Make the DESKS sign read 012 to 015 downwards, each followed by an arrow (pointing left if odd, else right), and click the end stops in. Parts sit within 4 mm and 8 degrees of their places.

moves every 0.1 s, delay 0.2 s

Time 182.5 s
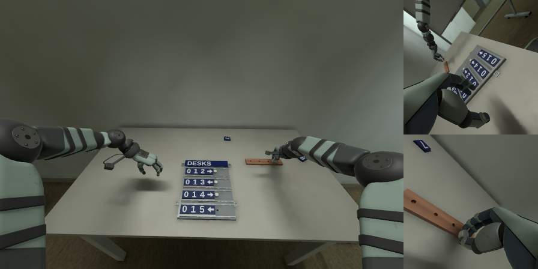C539 R596647374501600501533499594009t513529604i520552605m506550605r491534549e596559292 L449629345500600500400500501048t513491605i520431606m505431605r492466555e424542291

R449497462
R449498462
R449498462
R450499462
R450501462
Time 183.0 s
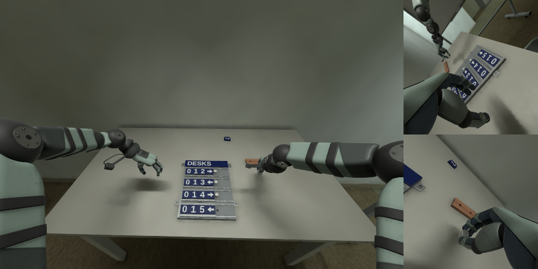C539 R569645354500600500533500594009t513529604i520552605m506550605r491535547e592550290 L449629345500600500400500501048t513491605i520431606m505431605r492466555e424542291

R449503462e465496514
R450504463e459498514
R451505463e452499513
R451506463e446501511
R452507463e443503508
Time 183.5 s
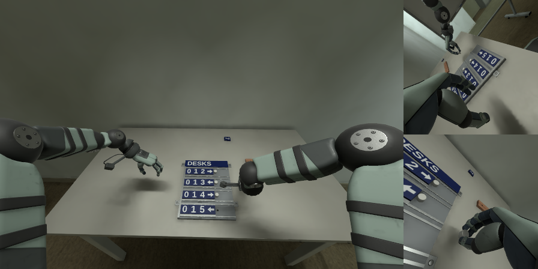C539 R542647335500600500533500595009t513529604i520552605m506550605r491535547e572546296 L450629345500600500400500501048t513491605i520431606m505431605r492466555e424542291

R456508466e446507505
R467507474e458508502
R479506483e474508501
R491503492
R498501497
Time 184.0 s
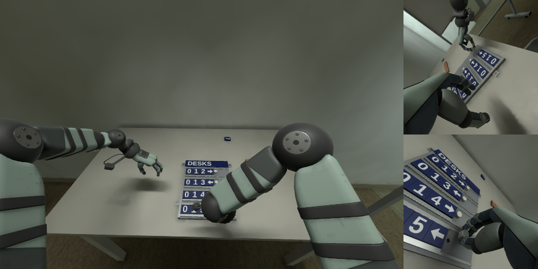C539 R522650320500600500533500595009t513529604i520552605m506550605r491535547e548549299 L450630345500600500400500501048t513491605i520431606m505431605r492466555e425542292

hold
hold
hold
hold
R502499500
hold
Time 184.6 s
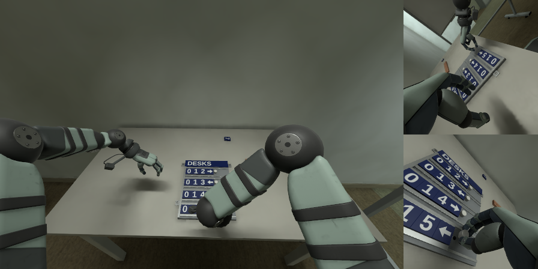C539 R521651319500600500533500594009t513529604i520552605m506550605r491535547e546549298 L450630345500600500400500501048t513491605i520431606m505431605r492466555e425542292

R502499500
hold
hold
hold
R501506499500503500500
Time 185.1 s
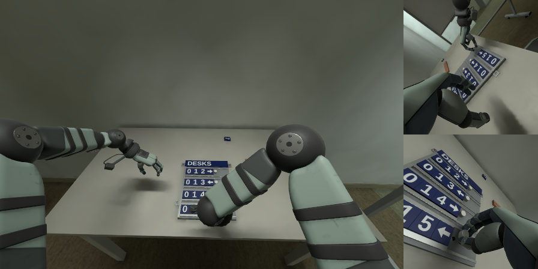C539 R521651320500600500533500594009t513529604i520552605m506550605r491535547e547549298 L450630345500600500400500501048t513491605i520431606m505431605r492466555e424542292

R501511498500506500500
R501512498500505499500
R501508499
R501506499
R501504499
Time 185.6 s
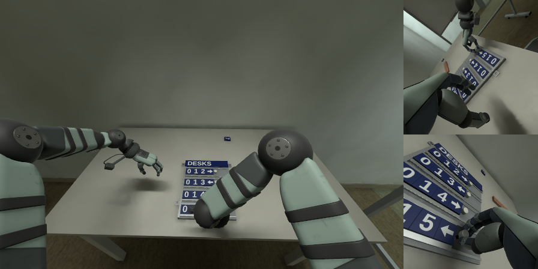C539 R522655319501600500538500592009t513529604i520552605m506550605r491535547e543553299 L450630345500600500400500501048t513491605i520431606m505431605r492466555e425542291

R501503499
R500503499
hold
hold
R501499499
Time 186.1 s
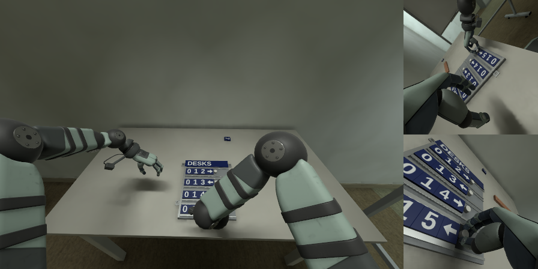C539 R522657320501600500538500592009t513529604i520552605m506550605r491535547e543555300 L450630345500600500400500501048t513491605i520431606m505431605r492466555e425542291

hold
Rt501514495i498493497m499493496r500501500
R501501499t502520492i498489496m499490495
R501502499t502521491
R501502499t503522491i498489496
R501503499
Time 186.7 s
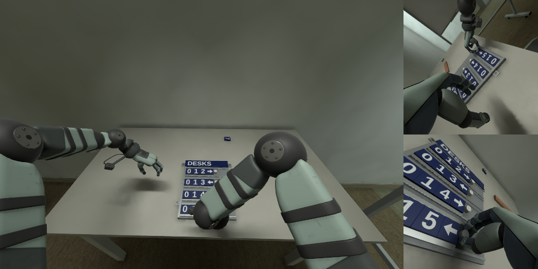C539 R522657320501600500538500592008t513530604i521551605m505549605r491536547e543555300 L450630345500600500400500501048t513491605i520431606m505431605r492466555e425542292

R501504499
R501506499
R501507499
R501508499499500501500
hold
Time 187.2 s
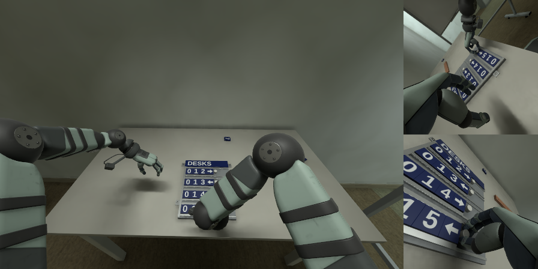C539 R522658320501600501538499592007t513530604i520551605m505549604r491536547e542556301 L450630346500600501400500501048t513491605i520431606m505431605r492466555e425542292

hold
hold
R500509499t503526488i498488496m500490495
R500511499t504531484i497485494m499487493
R500513499t504531483
R501515500
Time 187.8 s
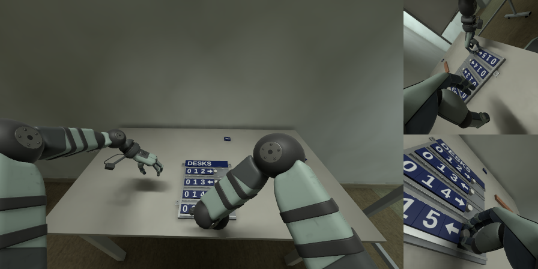C539 R522659321500600501538499592007t512530604i521551605m505549604r491536547e542556302 L450629346500600501400500501048t513491605i520431606m505431605r492466555e425542293

Rm502491496
hold
hold
hold
R502511500t505526487i497485495m501496498
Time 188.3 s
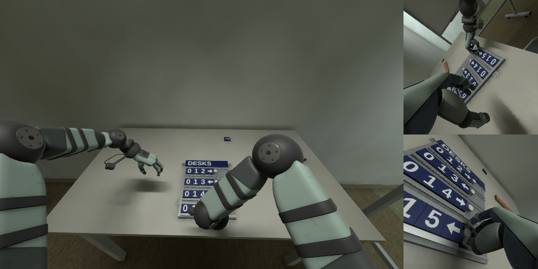C539 R522659321500600502538499592002t511532603i520552605m503541601r491536547e542557303 L450630347500600501400500501048t513491605i520431606m505431605r492466555e425543294

R502508500t503518493i498490497m501498499
R502505500t501506498i499496499m500499499
R501502500t500500499i499500500m499500500
R501501500t500500499i500501500m500501500
Ri500501500m500501500
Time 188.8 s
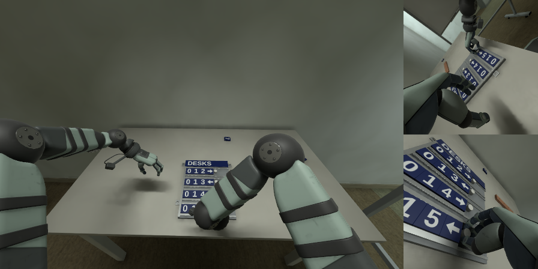C539 R522659320500600500538500592004t511530603i521552605m503541601r491536547e543556301 L450630346500600500400500501048t513491605i520431606m505431605r492466555e425542293

R501500499t500501500i500502500m500502500
R501499499t500499500i500504500m499504500
R501498500t501494500i500507500m499511502r500499502
R500496500t502493501m501514503r500498505
R500490499t502494501i499502500m501512503r500498506
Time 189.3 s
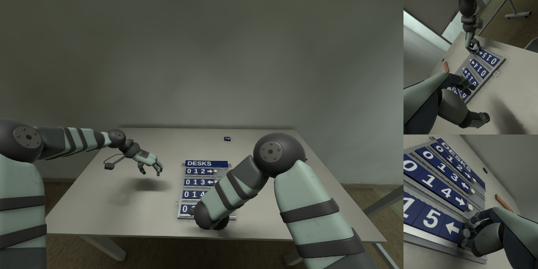C539 R522658320500600500538500592009t510528603i521555605m502544601r491536547e543555301 L450629346500600500400500501048t513491605i520431606m505431605r492466555e424542292

R501484498t501500501i499499501m503503502r500499506
R501487499t501505501i499497501m502498502
R500493500i500496500
Rt500505500i500494500m501495500
R500499500t500505500i500495500m500494500
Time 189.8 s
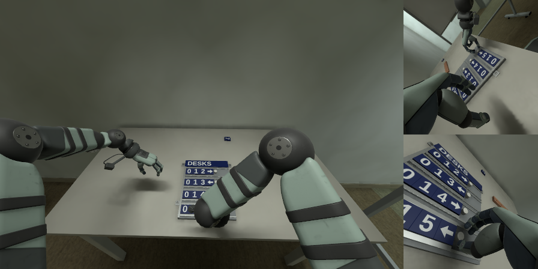C539 R522653320500600500538500592019t513525605i520558606m505555606r491534555e544551299 L450629345500600500400500501048t513491605i520431606m505431605r492466555e424542292

Rt500505500i500495500m500494500
R501500499t500505500i500494500m500494500
R501501499t500505500i500494500m500494500
R501503499t500505500i500494500m500494500
R501504499t500504500i500494500
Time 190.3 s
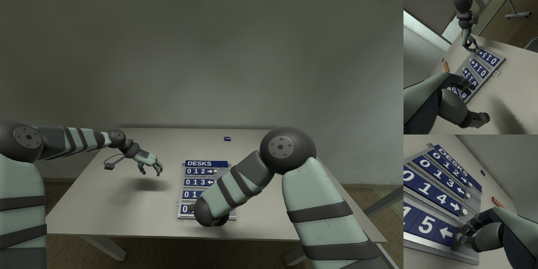C539 R521653320500600500538500592003t513532605i520549606m505546606r491534555e544551299 L450629345500600500400500501048t513491605i520431606m505431605r492466555e425542291

R501504499t500504499i500497499m500497499
R501504499t500507498i499496499m500497498r500500499
R501505499t500505498i500498499m500498498
R501506498r500500498
R501508498t500508498i499497499m499497499
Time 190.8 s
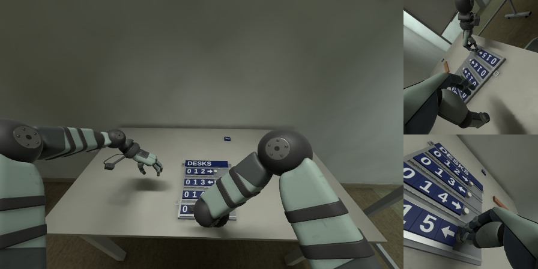C539 R521655320500600500538500592000t513536605i520544606m505542605r491534555e543553299 L450629345500600500400500501048t513491605i520431606m505431605r492466555e425542292

R501510499t501513495i498494497m499494497r500500498
R501511499i498495498m499493498r500500498
R502511499t501507498i499498499m500498499r500500498
Rt501508497i499497499m500497499r500501498
Rt501509497
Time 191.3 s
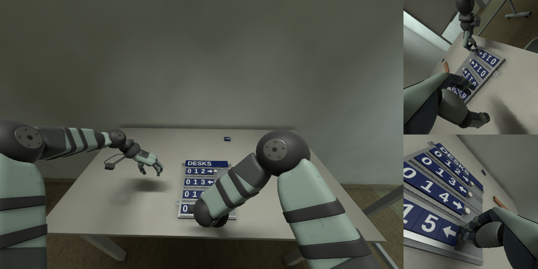C539 R521656321500600501538499592000t512536605i520543605m505541605r491534552e543554301 L450630346500600501400500501048t513491605i520431606m505431605r492466555e425542293

hold
Rt501511496i499496498m500497498r500500498
R502508499
R502504499t501510496
R502499499t501504498i500501500m500502500r500500501
R503493499t501492500i501510501m500511501r500499504e504496499
R509484499t500483500i502516501m500518501r500499505e510487496
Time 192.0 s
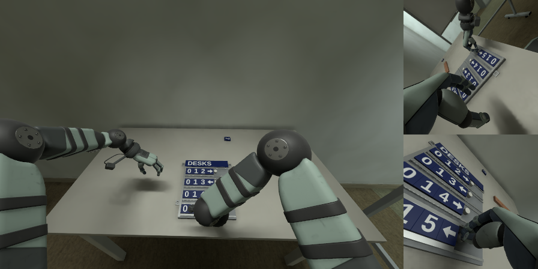C539 R521655320500600500538500592000t513536604i520543605m505542605r491535549e544553300 L450630346500600500400500501048t513491605i520431606m505431605r492466555e425542292

R518477499i500514500m500515500r500500505e514474490
R533474500r500500503
R547474501
R556473502
R558473503
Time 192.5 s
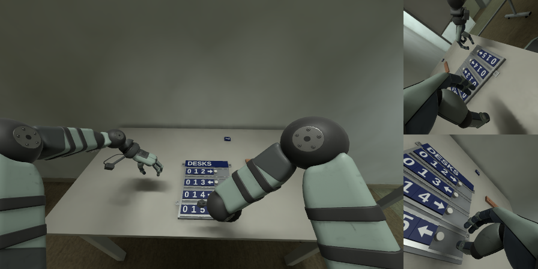C539 R535644321500600500538500592027t513520604i520559605m505559605r491534555e557541295 L450630345500600500400500501048t513491605i520431606m505431605r492466555e425542292

R555473502
R551474501e565493466
R538480501e551499471
R524488501
R512495501
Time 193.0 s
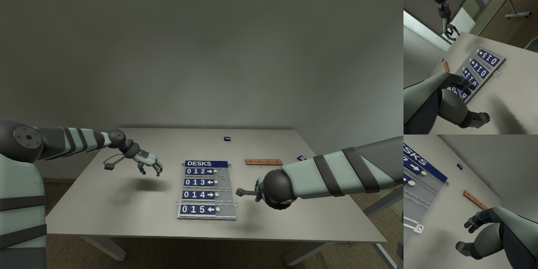C539 R561631323500600500538500592028t513519604i520560605m505560605r491534555e590534279 L449629346500600500400500501048t513491605i520431606m505431605r492466555e424542292

R503498500
hold
hold
hold
hold
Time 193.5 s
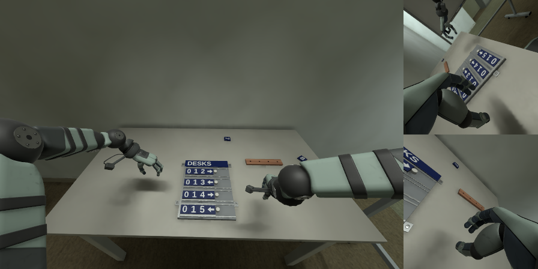C539 R564630323500600500538500592028t513519604i520560605m505560605r491534555e594534276 L450630345500600500400500501048t513491605i520431606m505431605r492466555e424542292

hold
hold
hold
hold
hold
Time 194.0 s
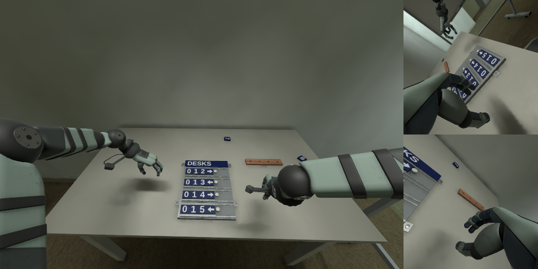C539 R564630323500600500538500592028t513519604i520560605m505560605r491534555e594534277 L449630346500600500400500501048t513491605i520431606m505431605r492466555e424542292

hold
hold
hold
hold
hold
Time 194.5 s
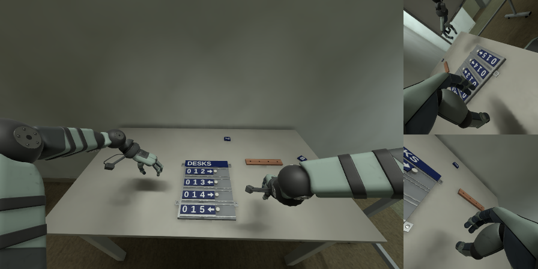C539 R564630323500600500538500592028t513519604i520560605m505560605r491534555e594534277 L449630346500600500400500501048t513491605i520431606m505431605r492466555e424542292

done
